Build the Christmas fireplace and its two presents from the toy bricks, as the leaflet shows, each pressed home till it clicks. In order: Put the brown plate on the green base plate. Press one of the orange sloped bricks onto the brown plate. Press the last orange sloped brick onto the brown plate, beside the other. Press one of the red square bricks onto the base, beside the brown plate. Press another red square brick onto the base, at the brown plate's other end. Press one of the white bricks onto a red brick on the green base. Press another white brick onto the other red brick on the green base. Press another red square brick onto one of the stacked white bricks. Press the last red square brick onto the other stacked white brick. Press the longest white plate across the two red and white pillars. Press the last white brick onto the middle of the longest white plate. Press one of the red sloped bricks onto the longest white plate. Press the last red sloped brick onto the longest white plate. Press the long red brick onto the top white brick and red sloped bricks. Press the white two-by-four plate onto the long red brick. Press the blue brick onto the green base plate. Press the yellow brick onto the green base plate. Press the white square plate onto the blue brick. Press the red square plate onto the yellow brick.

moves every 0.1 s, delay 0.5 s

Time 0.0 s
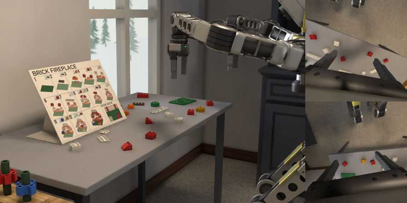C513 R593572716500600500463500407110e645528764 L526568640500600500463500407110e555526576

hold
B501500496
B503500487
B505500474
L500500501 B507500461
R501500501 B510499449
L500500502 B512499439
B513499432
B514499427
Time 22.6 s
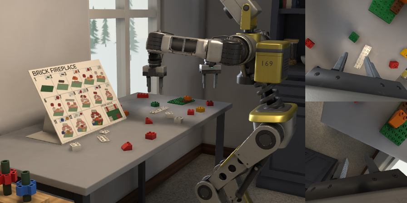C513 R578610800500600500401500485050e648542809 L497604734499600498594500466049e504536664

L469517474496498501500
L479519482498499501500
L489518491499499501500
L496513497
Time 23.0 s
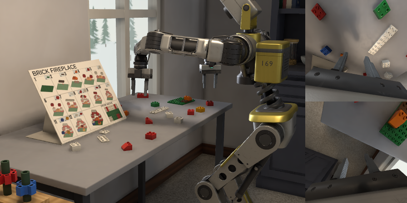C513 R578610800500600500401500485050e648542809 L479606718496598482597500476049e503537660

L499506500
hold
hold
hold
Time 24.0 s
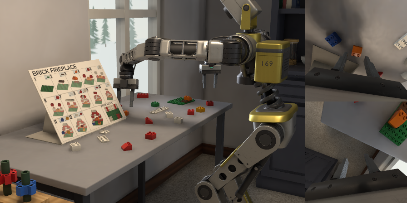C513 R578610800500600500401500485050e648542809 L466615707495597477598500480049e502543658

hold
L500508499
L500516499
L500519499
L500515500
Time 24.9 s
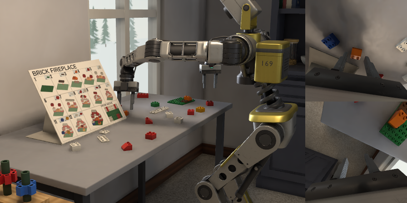C513 R578610800500600500401500485050e648542809 L467620707495597476598500480049e503546660

hold
hold
L500500500500500500460
L500500500500500500460
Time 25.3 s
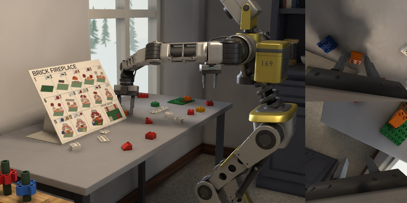C513 R578610800500600500401500485050e648542809 L467623707495597476598500480049e503548660

L500500500500500500468
hold
L501493501500499500500
L503481502500497500500e499486498
L512472508500491500500e501480501
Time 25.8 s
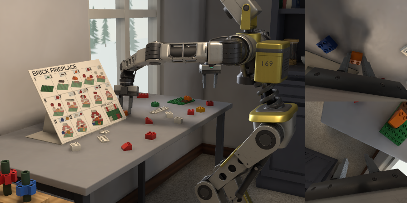C513 R578610800500600500401500485050e648542809 L467623707495597476598500480030e503548660

L525471519500485500500
L537475528500477500500
L543482532500469500500
L544488532500463499500
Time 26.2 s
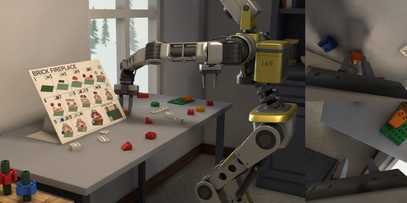C513 R578610800500600500401500485050e648542809 L467620708496597476598500482030e503545660

L541492531500459499500
L537494528500457500500
L533496526500456500500
L531496525500456500500
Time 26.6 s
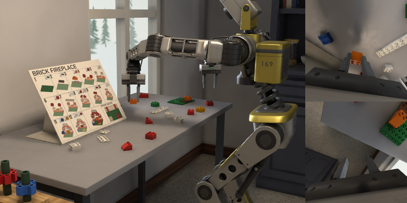C513 R578610800500600500401500485050e648543809 L481609718503597476599500514030e505540666

L530497524500456500500
L529498524500455500500
L528498524500455500500
L529499525500456500500
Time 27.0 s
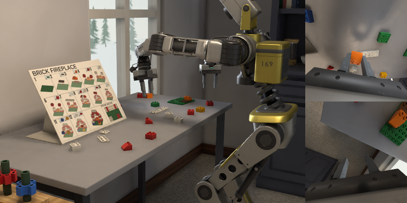C513 R578610800500600500401500485050e648543809 L497607731517597482573500569030e508540672

L530499526500456500500
L533500529500456500500e507488509
L537501532500457500500
L539504534500460500500
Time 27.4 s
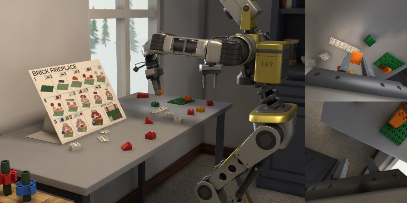C513 R578610800500600500401500485050e648543809 L509606741524597496516500599030e508539673

L541508535500466499500
L537514531500474499500
L528521523500481500500
L517523514501488500500
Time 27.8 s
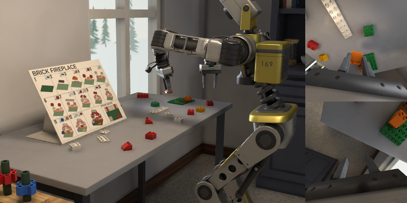C513 R578610800500600500401500485050e648543809 L523606754521597511454500589030e511534678

L507521506501494500500
L501514502
L500506500
hold
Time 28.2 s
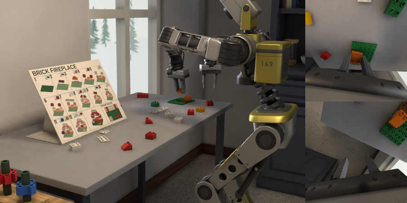C513 R578610800500600500401500485050e648543809 L538611767516597518423500564030e520535689

hold
L500500500
L501500501
L502500502
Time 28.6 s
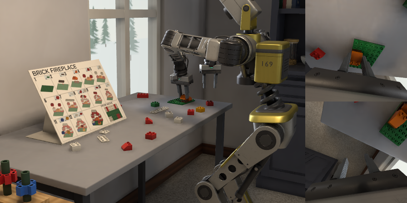C513 R578610800500600500401500485050e648543809 L540618768515597520420500560030e521538691

L502501502
L501502502
L501503501
L500504500
L500504500
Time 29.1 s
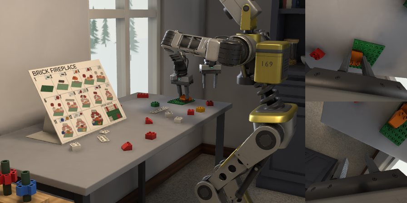C513 R578610800500600500401500485050e648543809 L540618768515597520420500560030e522538692

L500504500
L500505500
L500510500
hold
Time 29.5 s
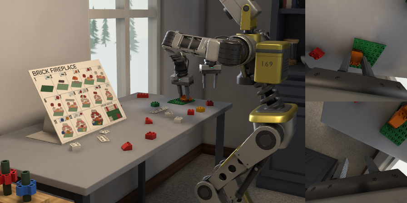C513 R578610800500600500401500485050e648543809 L541619769515597520420500560030e522539692

L500503500
L500501499
hold
hold
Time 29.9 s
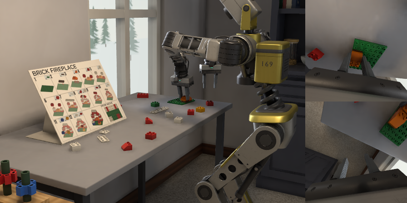C513 R578610800500600500401500485050e648543809 L541620769515597520420500560030e522540692

L500501500499500500519
hold
hold
hold
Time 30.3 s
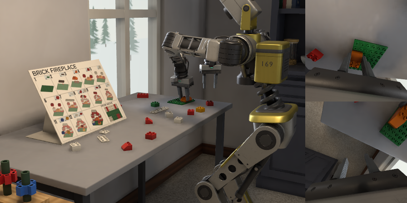C513 R578610800500600500401500485050e648543809 L541620769515597520420500560030e522540692

L500498500
L501488503
R500500498 L500475505
R498498489 L496462502
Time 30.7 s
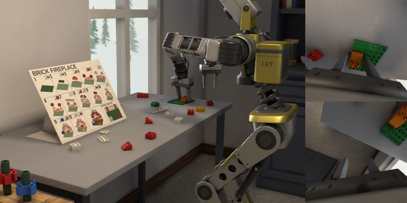C513 R578610800500600500401500485050e648543809 L541621769515597519420500560049e522540692

R497496477 L490453496500500501500
R495494464 L484452486499499501500
R494493455 L480455477
R493493451 L477460470499499500500
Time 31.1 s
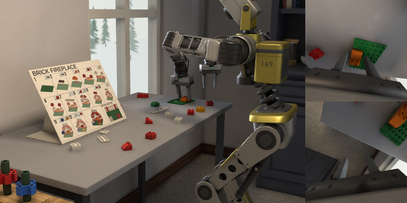C513 R578610799500600500401500485050e648543809 L541616770515597519420500560049e523537693

R493494449 L476465465499499501500
R494499450e460490504 L477471459498499501500
R494505452 L477475456498499501500
R495513463 L477480453498499501500
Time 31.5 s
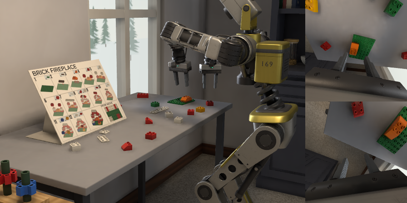C513 R576608786500600500401500485050e643541810 L535596765513597518419500559049e519525685

R497520474 L478485451497499501500
R498520486 L479490449497499502500
R499516495 L480494448497498502500
R500509500 L481498447497498502500
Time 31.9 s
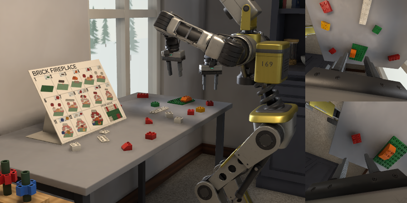C513 R573607764500600500401500485050e626538811 L525583748512598517418500558049e512515668

L483501447496498502500
R500500500 L484505446496498502500
L485508446496498502500
L487510445496498501500e505506453
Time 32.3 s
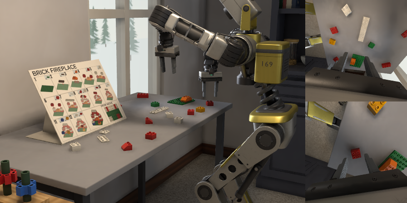C513 R573615757500600500401500485050e617541811 L517578726509599514417499556049e508511647

L489512446497498501500e508508453
L490514447497498502500
L490516447497498502500
L492518447497498502500
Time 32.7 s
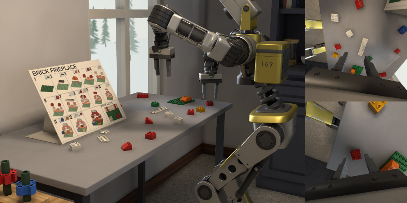C513 R573616757500600500401500485050e617541811 L509580700505599509415500553049e508512627

L494519448497499501500e517532454
L495521449497499501500e521536455
L496522448497499501500e526539458
L498523448498499501500
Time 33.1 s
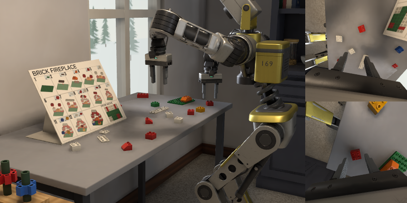C513 R573616757500600500401500485050e617541811 L506585680503600506414500551049e513518606

L499524450498499501500
L501526451498499501500
L504527455
L506523474499499500500
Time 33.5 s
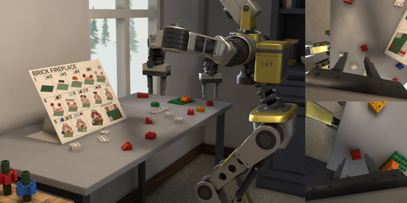C513 R573616757500600500401500485050e617541811 L504594658502600503413500550049e522533587

L506518495
L504510510
L501504515499500501500
L500500511
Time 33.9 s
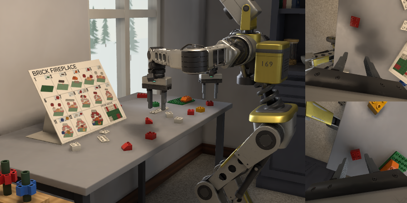C513 R573616757500600500401500485050e617541811 L505606635501600501412500548049e540548573

hold
hold
L500500500
hold
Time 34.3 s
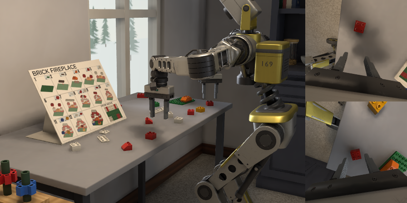C513 R573616757500600500401500485050e617541811 L507610638500600500412500548049e538547574

hold
hold
L499500500
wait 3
R500507500
R500513500
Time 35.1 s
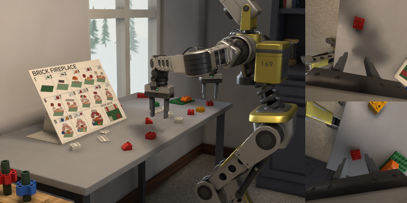C513 R573616757500600500401500485050e617541811 L506610639500600500412500548049e537547575

R500515500
R500512500
R500509500
R500505500
R500502500
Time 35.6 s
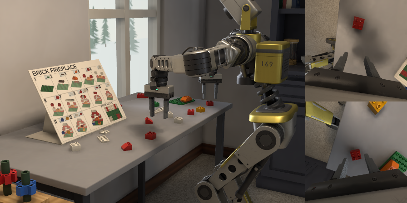C513 R573618757500600500401500485050e616542811 L506610639500600500412500548049e537547575

hold
hold
R500500500500500500460
R500500500500500500460
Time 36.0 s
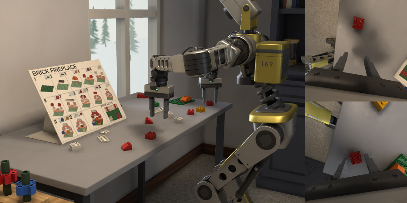C513 R573622757500600500401500485050e615544811 L506610639500600500412500548049e537547575

R500500500500500500460
R500500500500500500490
R500493500500501500490
R499482501500502500490
R494472508500507500500
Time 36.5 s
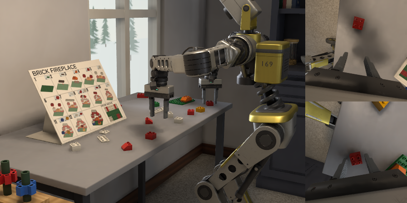C513 R573623757500600500401500485035e615544811 L506610639500600500412500548049e537547575

R486467518500514500500
R477470528500524500500
R471480536500533500500e503489499
R468492539500537499500
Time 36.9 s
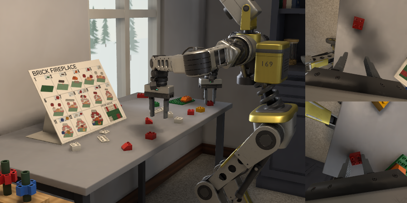C513 R573621757500600500401500486030e616543811 L506610639500600500412500548049e537547575

R468502540500535500500
R473513534501528500500
R482524523501518500500
R490527512501509501500
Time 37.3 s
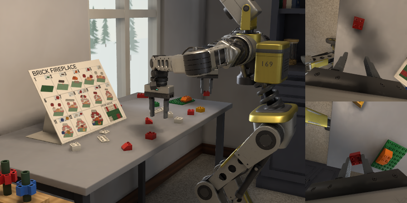C513 R565608766500600500401500512030e620538811 L506610639500600500412500548049e537546575

R497523505500504501500
R500514501
R500506500
hold
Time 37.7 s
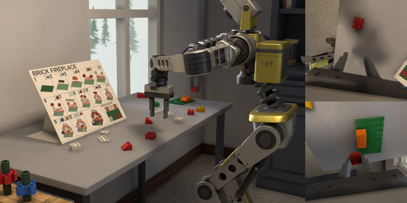C513 R553610781501600500417501556030e616539811 L506610639500600500412500548049e537546575

hold
R499500498
R497501496
R497502497
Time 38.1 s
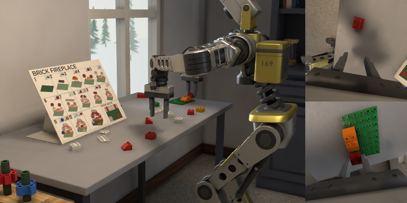C513 R551619783500600500420500561030e615542811 L506610639500600500412500548049e537546575

R499502499
R500502500
R500503500
R500504500
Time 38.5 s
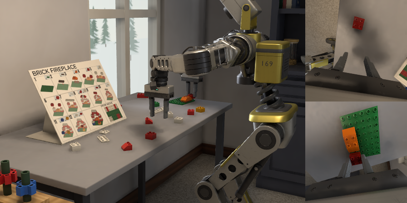C513 R551619782500600500420500560030e614542811 L506610639500600500412500548049e537546575

R500505500
R500508500
R501512500
R501510500
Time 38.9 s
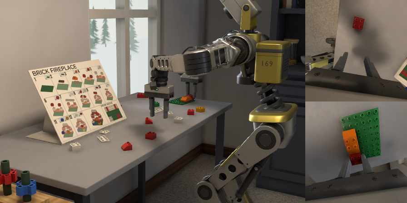C513 R550620782500600500420500560030e613543811 L506610639500600500412500548049e537546575

R501506500
hold
L500500500
hold
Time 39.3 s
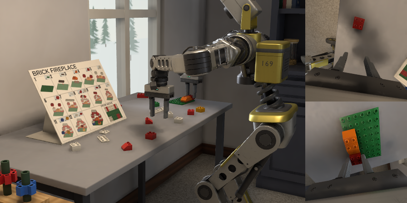C513 R550620782500600500420500560030e613543811 L506610639500600500412500548049e537546575

hold
R501510500
R501514500e498502499
R501516500
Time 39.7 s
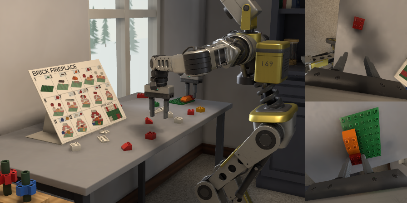C513 R550620782500600500420500560030e613543811 L506610639500600500412500548049e537546575

R501517500
R501512500
R501507500
R501506500
hold
